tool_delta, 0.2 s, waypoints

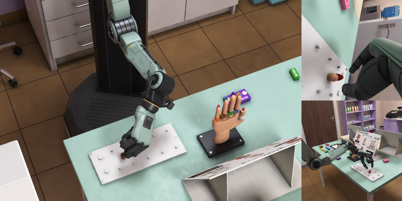R -69 1488 932, -67 74 -11, 11 -5 -99, 17, tips 19 31 149, 20 81 150, 8 52 89, -13 48 80. Base. Camera 1562, 1 79 61, 100 -1 0

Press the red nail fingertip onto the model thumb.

R500500501489502486499t501500500i500500499m500500500r500500500 B500500500
